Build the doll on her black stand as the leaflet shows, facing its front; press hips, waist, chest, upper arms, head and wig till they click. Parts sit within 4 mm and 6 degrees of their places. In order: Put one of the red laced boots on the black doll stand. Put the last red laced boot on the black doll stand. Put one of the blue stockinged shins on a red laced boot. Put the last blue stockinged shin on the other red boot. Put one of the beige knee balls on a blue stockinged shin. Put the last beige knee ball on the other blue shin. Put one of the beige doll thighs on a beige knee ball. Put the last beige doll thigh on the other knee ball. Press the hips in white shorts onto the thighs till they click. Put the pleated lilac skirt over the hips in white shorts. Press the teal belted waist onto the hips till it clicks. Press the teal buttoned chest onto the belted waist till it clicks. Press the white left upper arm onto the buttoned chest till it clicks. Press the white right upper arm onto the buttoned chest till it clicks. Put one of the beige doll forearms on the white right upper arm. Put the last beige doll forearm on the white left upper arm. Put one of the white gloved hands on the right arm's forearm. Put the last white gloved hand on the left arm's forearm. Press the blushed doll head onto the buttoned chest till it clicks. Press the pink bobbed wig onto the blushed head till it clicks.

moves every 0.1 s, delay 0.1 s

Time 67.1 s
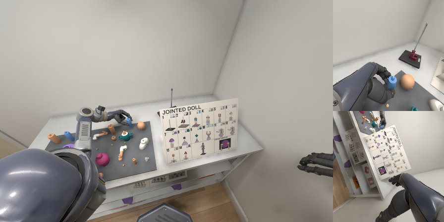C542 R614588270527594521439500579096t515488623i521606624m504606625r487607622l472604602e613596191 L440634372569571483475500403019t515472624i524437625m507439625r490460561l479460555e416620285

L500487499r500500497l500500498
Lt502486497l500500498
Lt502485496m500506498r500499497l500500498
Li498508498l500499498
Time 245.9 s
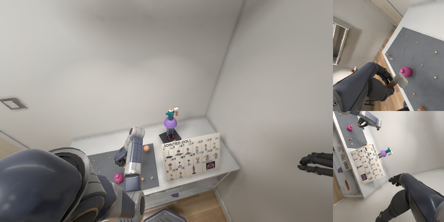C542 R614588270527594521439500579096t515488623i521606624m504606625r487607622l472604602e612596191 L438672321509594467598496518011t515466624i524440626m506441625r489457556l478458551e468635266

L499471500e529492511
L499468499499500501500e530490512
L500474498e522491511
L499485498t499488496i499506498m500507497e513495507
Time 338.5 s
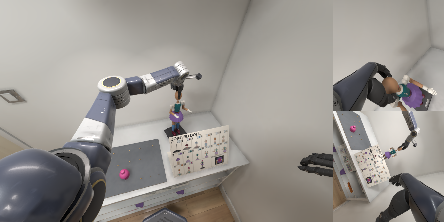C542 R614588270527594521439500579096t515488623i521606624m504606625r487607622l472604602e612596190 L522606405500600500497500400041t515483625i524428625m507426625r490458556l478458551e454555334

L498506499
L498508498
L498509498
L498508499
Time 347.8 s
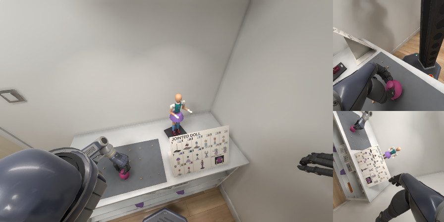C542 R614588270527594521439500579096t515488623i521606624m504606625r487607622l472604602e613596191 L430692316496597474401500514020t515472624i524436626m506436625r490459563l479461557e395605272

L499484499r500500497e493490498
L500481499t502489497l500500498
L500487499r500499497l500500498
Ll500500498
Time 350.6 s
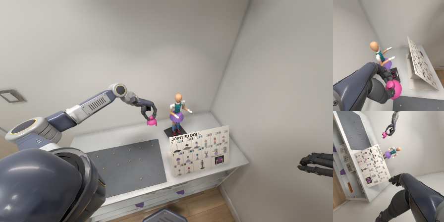C542 R614588270527594521439500579096t515488623i521606624m504606625r487607622l472604602e612596190 L482614368519596479425501434020t515472624i524437626m507437625r490457556l478458551e399571308

L529470528500488500500e522474527
L529470528501488499500e524475526
L529470528501488499500e528476524
L530471529501488499500e532476524
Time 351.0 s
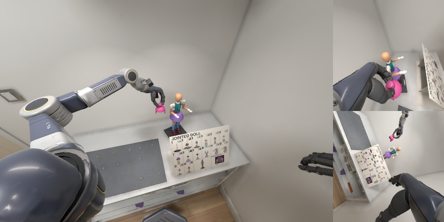C542 R614588270527594521439500579096t515488623i521606624m504606625r487607622l472604602e613595190 L495600381523596483438501422020t515471624i524437626m507437625r490457556l478458551e410559319

L531474529500488500500e535478522
L531475529501487500500e537479520
L531479529501487499500e538483517
L528485526501488499500
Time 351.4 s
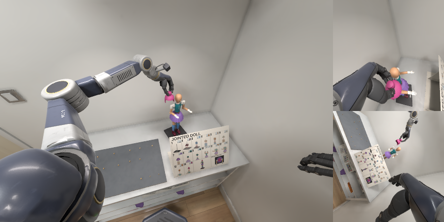C542 R614588270527594521439500579096t515488623i521606624m504606625r487607622l472604602e612596190 L510589394527596488454501411020t515471624i524437626m507437625r490457556l478458551e426550327

L524490522501489500500
L519497517500490500500
L513501511500492500500
L506501505501496500500
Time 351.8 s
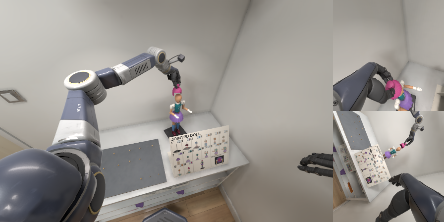C542 R614589270527594521439500579096t515488623i521606624m504606625r487607622l472604602e612596190 L520586403529595491469501405020t515471624i524437626m507437625r490457556l478458551e438548331

hold
hold
hold
hold
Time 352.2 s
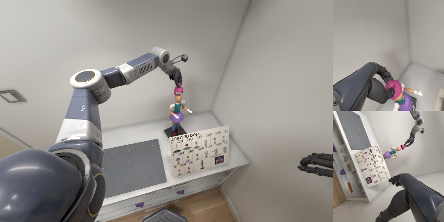C542 R614588270527594521439500579096t515488623i521606624m504606625r487607622l472604602e612596190 L521587404529595493470502404020t515471624i524437626m507437625r490457556l478458551e439548331

hold
L499506499499500500500
L499512499
L499515499499499499500
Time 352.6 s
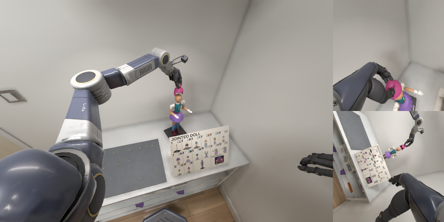C542 R614589270527594521439500579096t515488623i521606624m504606625r487607622l472604602e612596190 L521589405529595492470501404020t515471624i524437626m507437625r490457556l478458551e439549332

L499516499e500506501
L499515499500500500500
L499511499
L499509498
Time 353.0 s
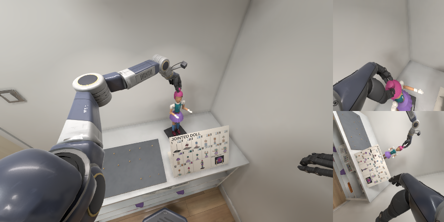C542 R614588270527594521439500579096t515488623i521606624m504606625r487607622l472604602e612596190 L521596405529595492471501404020t515471624i524437626m507437625r490457556l478458551e438552332

L499509498
L499508499
L498506499
L498504499
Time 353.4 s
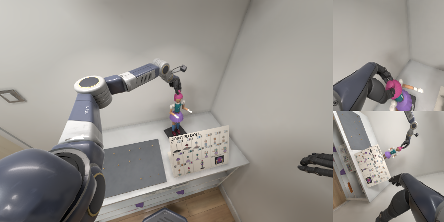C542 R614588270527594521439500579096t515488623i521606624m504606625r487607622l472604602e612596190 L521599404529595492471501404020t516471624i524437626m507437624r490457556l478458551e438554332

hold
hold
hold
L499504499t503484495i498511496m499506498
L499506499t503480494i498513496m499507498
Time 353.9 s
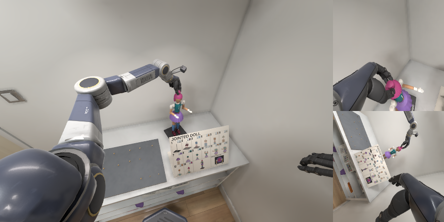C542 R614589270527594521439500579096t515488623i521606624m504606625r487607622l472604602e612596190 L521600405530595492471501404019t516471624i524437625m506437624r490457556l478458551e438554332

L499508498
L498509498t503479494i498513496
L498509499m500507498
L498507500
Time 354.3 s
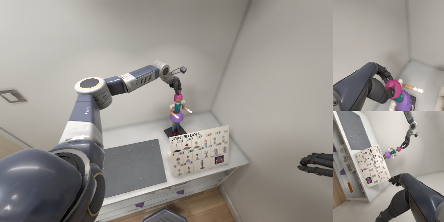C542 R614589270527594521439500579096t515488623i521606624m504606625r487607622l472604602e612596191 L522600405530595493471502404018t516471624i524437626m506437625r490457556l478458551e438555333

L498501500
L499495499
L499494499
hold
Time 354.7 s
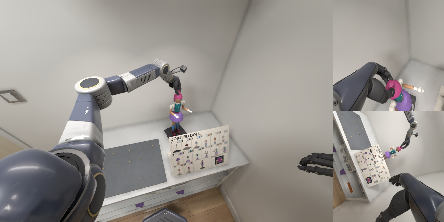C542 R614589270527594521439500579096t515488623i521606624m504606625r487607622l472604602e612596190 L521599404529595491471500404019t516471624i524437626m506437625r490457556l478458551e438554332

hold
Lt501484496i499510497m500505498
Lt501495499i500504499m500502499
Lt500501500i500499500m500499500
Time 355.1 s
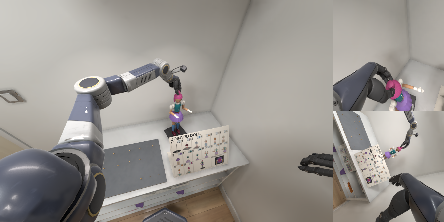C542 R614588270527594521439500579096t515488623i521606624m504606625r487607622l472604602e612596190 L521599404529595492471500404020t516472625i524436626m506437625r490457556l478458551e438554332

Lt500502500i499498500m500498500
Lt500503500i499497500m500497500
Lt500504500i500495500m500496500
Lt500506500i500492500m500493500r500500503l501502502
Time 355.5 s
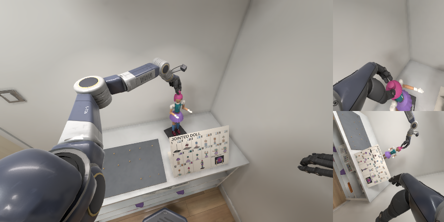C542 R614588270527594521439500579096t515488623i521606624m504606625r487607622l472604602e612596190 L521598404529595492471501404026t515475625i524433626m506434625r490457556l478458551e438554332

Lm500494500r500501504l501503503
Lr500502507l500502505
Lm500498500r500501504l500501504
Lr500500504
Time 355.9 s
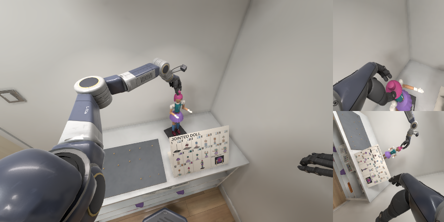C542 R614588270527594521439500579096t515488623i521606624m504606625r487607622l472604602e612596190 L521598404529595492471501404037t515479625i524427626m506428625r490459562l478461556e438554332

Lr500500502l501500502
L499498498r500500502
L501489495r500500502l501500502e501491499
L504480490i500501500e501485498
L511480477r500501501l500500501e499483497
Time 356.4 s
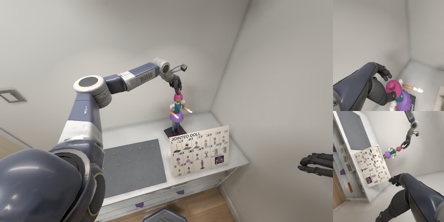C542 R614588270527594521439500579096t515488623i521606624m504606625r487607622l472604602e612596190 L522595403529595492471501404038t515480625i524427626m506427625r490459565l479461558e438550331

L518484465
L521490458
L522496457
L520498462e505488498
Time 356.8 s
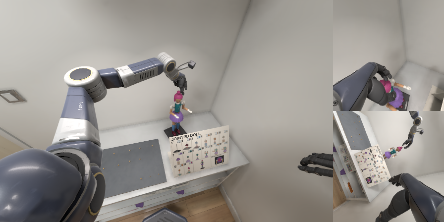C542 R614588270527594521439500579096t515488623i521606624m504606625r487607622l472604602e612596190 L530590388529595492471501404037t515480625i524428626m506427625r490460566l479461559e437543330

L517497468e506488498
L513497475e506492499
L508497482e505495500
L503498490
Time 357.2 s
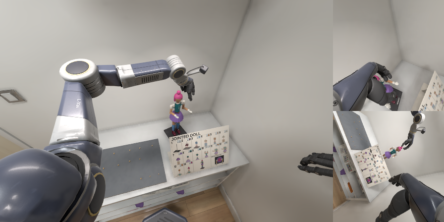C542 R614588270527594521439500579096t515488623i521606624m504606625r487607622l472604602e612596190 L537589375529595492471501404037t515480625i524428626m506427625r490460566l479461559e439539329

L500498496
hold
hold
hold
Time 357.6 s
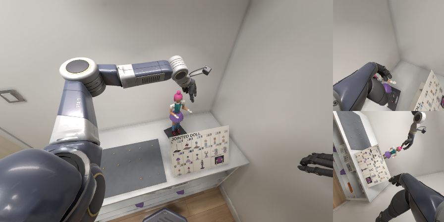C542 R614588270527594521439500579096t515488623i521606624m504606625r487607622l472604602e612596190 L538588373529595492471501404037t515480625i524428626m506427625r490460566l479461559e439539329

hold
hold
hold
hold
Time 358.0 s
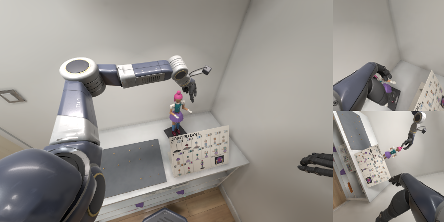C542 R614588270527594521439500579096t515488623i521606624m504606625r487607622l472604602e612596190 L538588374529595492471501404037t515480625i524428626m506427625r490460566l479461559e439539329

hold
hold
hold
hold
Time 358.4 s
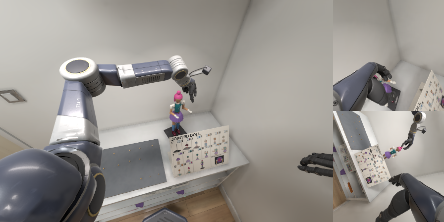C542 R614588270527594521439500579096t515488623i521606624m504606625r487607622l472604602e612596190 L538588374529595492471501404037t515480625i524428626m506427625r490460566l479461559e439539329

done
